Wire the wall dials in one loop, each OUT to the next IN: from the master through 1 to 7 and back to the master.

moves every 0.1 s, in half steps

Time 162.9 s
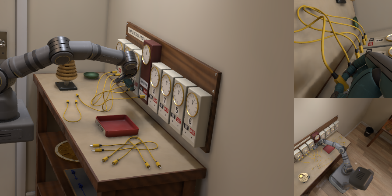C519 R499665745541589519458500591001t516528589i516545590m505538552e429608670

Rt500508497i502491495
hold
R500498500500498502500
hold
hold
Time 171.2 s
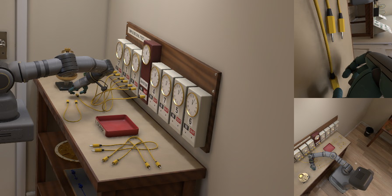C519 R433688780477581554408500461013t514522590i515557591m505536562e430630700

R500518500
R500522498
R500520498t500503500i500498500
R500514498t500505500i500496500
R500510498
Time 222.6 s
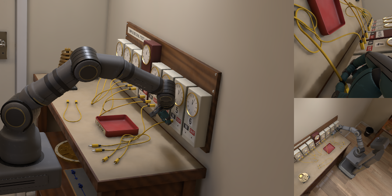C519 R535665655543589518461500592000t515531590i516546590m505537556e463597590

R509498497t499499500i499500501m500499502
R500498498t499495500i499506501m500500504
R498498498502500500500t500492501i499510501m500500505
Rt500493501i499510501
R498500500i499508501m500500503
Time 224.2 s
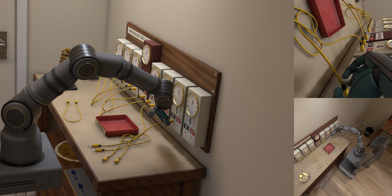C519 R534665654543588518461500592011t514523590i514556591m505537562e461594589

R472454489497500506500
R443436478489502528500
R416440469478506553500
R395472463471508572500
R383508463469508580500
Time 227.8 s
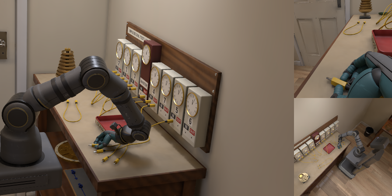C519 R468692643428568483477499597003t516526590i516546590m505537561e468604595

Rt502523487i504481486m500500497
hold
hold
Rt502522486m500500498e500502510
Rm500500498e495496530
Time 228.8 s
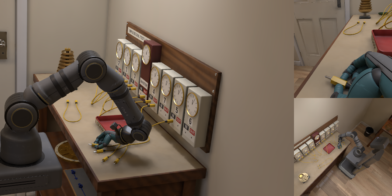C519 R468692643428567483477500597003t516528590i516546591m505539556e464602607

Re477508573
Re475512571
R500492498m500499498
R504476499e479494525
R514448502
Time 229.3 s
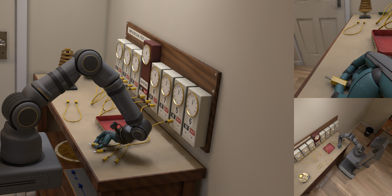C519 R468691643428567483477500597002t516528590i516546591m505539554e459602619

R529424507500502500500t502518489i504483488m500500498
R543418510498516498500t501514492i503486491
R553424512497534495500t500510495i502490494m500500498
R553436512495554493500t500509495m500500499
R551448511494570491500
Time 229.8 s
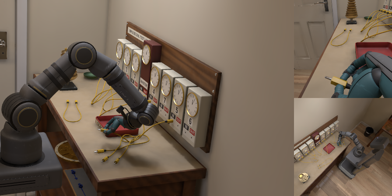C519 R477675646428569493493502600002t515527590i516546591m505538551e455595615

R547456511492582490500
R547458511492586490500
R545460510489586492500t502511495m500500501
R547460511489586494500t502513493i502488492
R547462511491586496500t502516492i503486490
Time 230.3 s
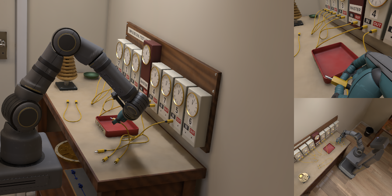C519 R487666650440575530553508585002t515528590i516546591m505538552e442583607

R549464509492586497500t502517490i503484488
R552468505492586499500t503519489i504483487
R553472499492586499500t503521487i504481485
R556478494494586499500t504521487
R557482490496586497500
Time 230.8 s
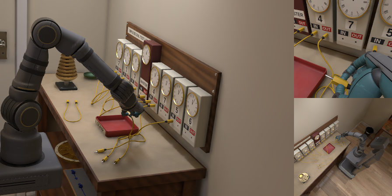C519 R499660652470578555593511536001t514529589i516545591m505538552e429577599

R557486486496586497500
R556490484499584496500
R546492484499570496500
R533498488498550498500
R522500490498534498500t503519488i504482486e496500513
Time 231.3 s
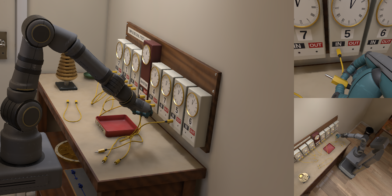C519 R511658649505578562598509481001t515529589i516545591m505538552e424575597

R518504491498526498500t503515492i503485490e495502528
R518504493498526498500t502511495i502489493m500500499e486504542
R518502493498526498500t502508496i502491495
R519500493498530498500
R527504487499544496500m500500501e453538626
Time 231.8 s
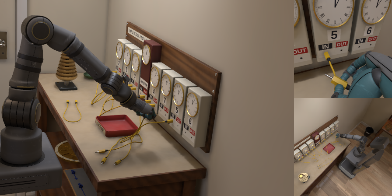C519 R515659647516579559593508464002t515528590i516545591m505538552e421577607

R536506482499558494500e436578671
R542510479499570492500e432626697
R542514479498574489500t501512495i502490493e441668691
R546518482496576491500t502514493i503487491e469690661
R552522485496580491500t502517491i503486489e502700622
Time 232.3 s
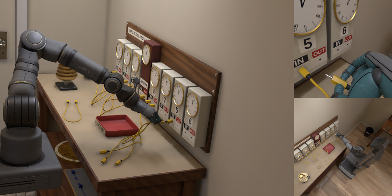C519 R523661643543578545568504427002t516527590i516545591m505538552e409602644

R556524492495568493500t502518490i503484488e532674581
R559524500t502520488i504482486
R550520505498518498500t503521487i505481485
Rt503522487i505480485
R512504500
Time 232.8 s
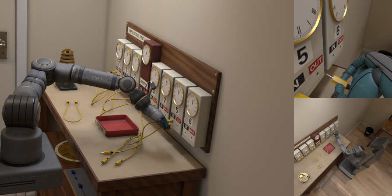C519 R535665642559577524539500408001t516528589i516545591m505538553e417625654

Rt502519490i504483488
Rt502515493i503486491m500500499
Rt501510496i502490494
hold
R502500498
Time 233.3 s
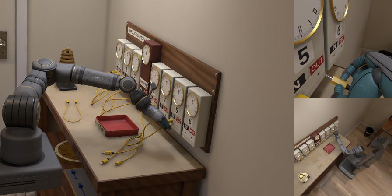C519 R535665643559577525539500408002t516528591i516545591m505538552e418625654

R508504499
R512508502
R516510503
R516510503
R514506502
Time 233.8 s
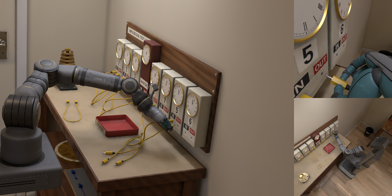C519 R538667643559577524539500408002t516527591i516545591m505538552e420627654

R512502502
R510500502
R510498500
R508492501
R508486501500498502500
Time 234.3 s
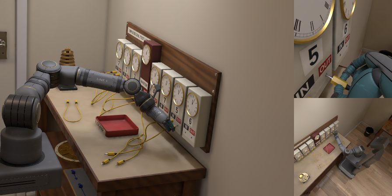C519 R540667644559577524538500408002t516527591i516545592m505538552e422627654

R506486501t502513494i502488493m500500501
Rt502515492i503486490
R504494501500500500500t503517491i504484488
Rt503519489i505482486
Rt503521487i505481484
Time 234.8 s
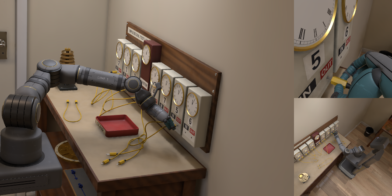C519 R540666644558578525539500408002t516528590i516546592m505538552e422626654

Rt503523485i505479481
R504498499500498500500
R508498499500494500500
R512500502500492500500
R513500504
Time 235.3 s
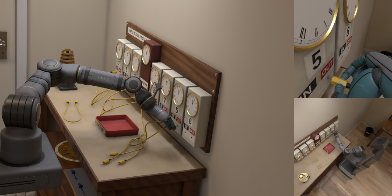C519 R540666644557578526541500409001t516529590i516546592m505538552e423625654

R515500507
R513498506
R515498509
R515498509
R516498511
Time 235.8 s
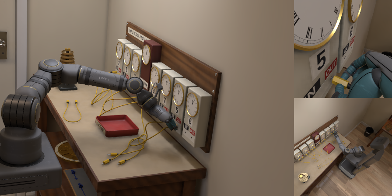C519 R541666645557578526542500409001t515529590i516546592m505538552e424625653

R518498511i505479483
R518498511
hold
hold
hold
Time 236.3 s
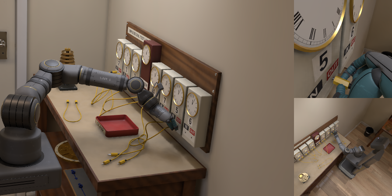C519 R542666645557578526541500409000t514530589i516546592m505538553e425626653

R515496509500492498500
R515494509500490498500
R515494509500496498500
R510494510500506500500
R506496511500512500500
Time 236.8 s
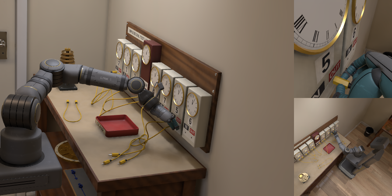C519 R543666645557578526542500409000t514530590i515546592m505538553e425625653

R506498511500514500500
R506498509500504498500
R509500508500494498500
R509498508500490500500
hold
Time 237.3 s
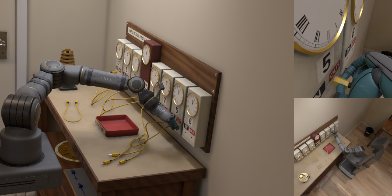C519 R543666645558578525540500408000t514530590i515547592m505538553e425627653

hold
hold
R504498503t503516490i504483487
R498500498t501506497i501493496
Rt500499500i500500501
Rt500499500i500501500
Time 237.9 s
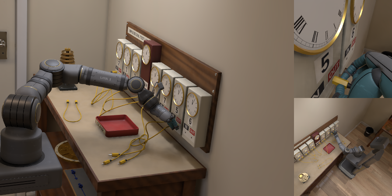C519 R542666645557578526541500409003t514528590i515548593m505538553e425625653

Rt500498500i500501500
Ri500502499
R500500498t499495500i499506499m500499501
Rt499492501i499509499m500499505
Rt500495500m500498506
Rt501497501i500503500m500499505
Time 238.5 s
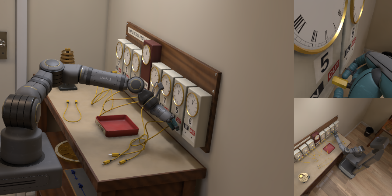C519 R542666645557578526541500409012t514522590i514557591m505537556e425625653

R500496500t501497501i500501500m500498506
R488478498m500499506
R473454493497498504500m500500506
R439430477490492521500t500497500m500502504
R409422461480486541500t499500500m500501501e451420477
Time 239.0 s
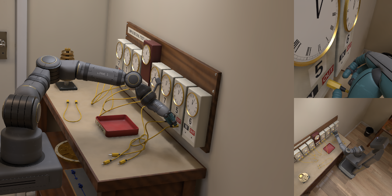C519 R539661645556579526542500409014t514520591i514557591m505535563e421620653

R382432444472482556500t500502500m500501499e443416469
R366448433464480563500e439430469
R357460427462478564500
R353466425460478564500
R353472425458478564500
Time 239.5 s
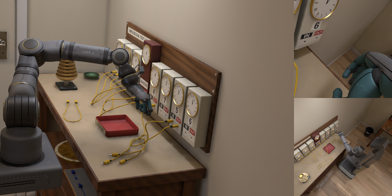C519 R512649632518598511555499416013t514521591i514558591m505537563e407605646

R359486426454478561500
R388532435453478559500
R424586446451478558500
R468630464449478556500
R496648477450480552500e562566550
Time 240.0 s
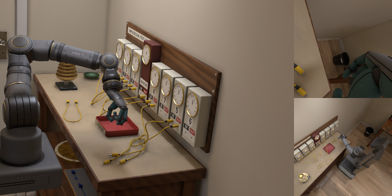C519 R485658616473592473569499428013t514522591i514558591m505537563e400605645

R508640489465486536500
R505620493480492521500
R503576496
hold
hold
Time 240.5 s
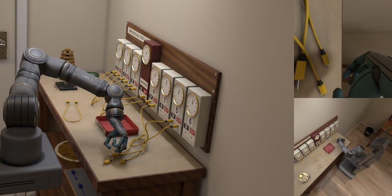C519 R486680615460581456574500433013t514522591i514558591m505537563e409616651

hold
hold
R488518486502496500500
R478536476502494500500
R476550473500492500500
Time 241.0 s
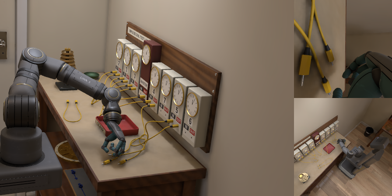C519 R484683613461581456575500434013t514522591i514558591m505537563e408616651

R483548481
R492542488
R499532496t500502500i500497500
R500522498t500504500i500495500
R502512498
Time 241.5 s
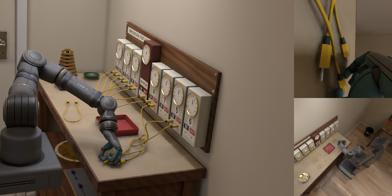C519 R482691610462581455577499436010t513523590i514556591m505537562e407619652

Ri501495500
R500510500t501503500
hold
Ri500495500
Rt501502500
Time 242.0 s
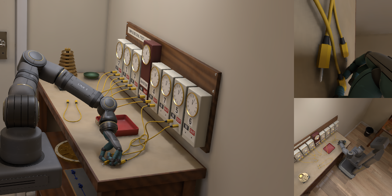C519 R482691610463581455576499436007t513526590i515554591m505537562e407619652

Rt501502500
hold
Rt501502501
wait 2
R500508502t501497500i500496501
R500506502
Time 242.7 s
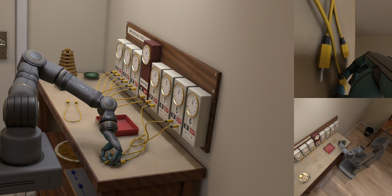C519 R482691610463581455576499436004t513528590i515553591m505537562e407619652

Rt502506497i501493497m500500499
Rt503516492i503485492m500500497
Rt504523486i505481486
Rt504521488i504482489m500500497
Rt504521487i504482488m500500497
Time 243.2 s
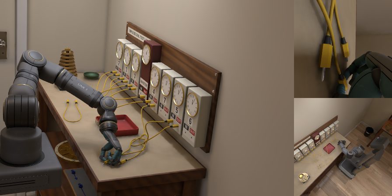C519 R482691611463581455576499436002t514529589i515550590m505537559e407619652

R500502498
R500490498i504481488m500500497
R500472500
R501440504t504519487i504483489m500500498
R504416513t502516490i502486492m500500498e480470486
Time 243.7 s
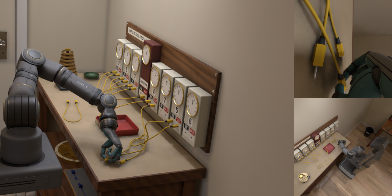C519 R482687611462581455577500436001t515530590i515549591m505537556e406617651

R510406534t501512493i502490495m500500498e482472487
R514410559502498500500m500500498e488480490
R518424582506492501500t501514491i501488492m500501498
R518438591511482504500t502516490i501486491
R517456584523458508500t503518488i502484489
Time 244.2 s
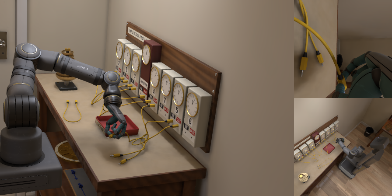C519 R484669624464582456579502439001t514530590i516550591m505538553e403611648

R517468572534436514500t503520486i503482487
R515478564541420520500i504482486
R518482560540416524500t503519487i504483488
R520486560534414526500t503515490i503486491m500500499
R522488561528414527500t502511493i502490494m500501499
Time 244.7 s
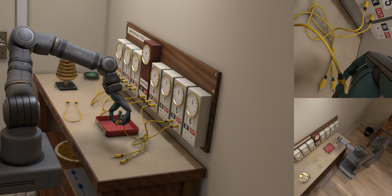C519 R488664639474589462597525493001t515530590i515549591m505538552e403593635

R523488561520414526500
R526488560514414523500t501514491i502488493
R528490560509414518500t501516489i503486491m500499501
R530492558506414513500t502518488i503484489e555488479
R532494557503414505500t503519487i500483487
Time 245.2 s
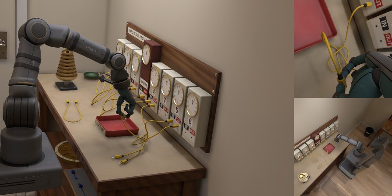C519 R494662652485589457576538553001t514530590i517550591m505538552e416584624

R534496557505414497500t504520486i503481486
R537496555506414489500
R537496551511414486500
R540500550516414480500
R542502546522414478500
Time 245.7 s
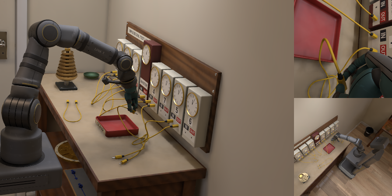C519 R501661663515591460536533588001t514530590i515550591m505538552e425583621

R545508543529414477500
R548510537534414480500e568508474
R553514532540416483500
R559514531541422487500
R562514527532446492500
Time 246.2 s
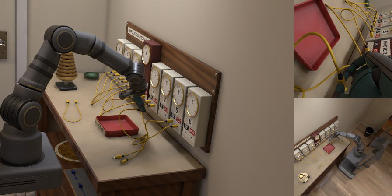C519 R513664674543590505473507596001t514530590i515550591m505538552e440585616

R557512524519472495500
R538508517
R519504507
hold
Rt503517488i503485489
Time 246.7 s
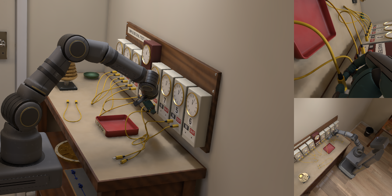C519 R521665678543588518461500592001t514530590i515550591m505538552e448591618

Rt503513491i503488492m500501499
Rt502509494i501492495
R506498501
R512496502
R518494503
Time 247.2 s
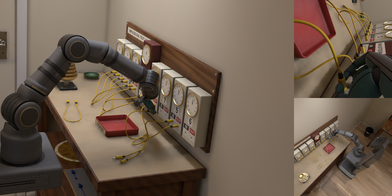C519 R522665679543588518462500592002t515530590i515550591m505539552e449592618

R518494503
R516496503
R512498502
R510498502
R508500503500500498500
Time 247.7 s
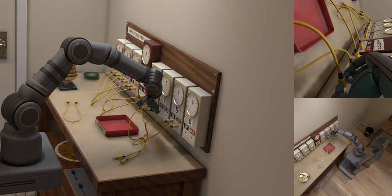C519 R525664679543589518462500592002t515530590i515550591m505539552e451594619

R508502503506502487500
R506506503510502477500
R504504501508502479500
R502502498504502489500
hold
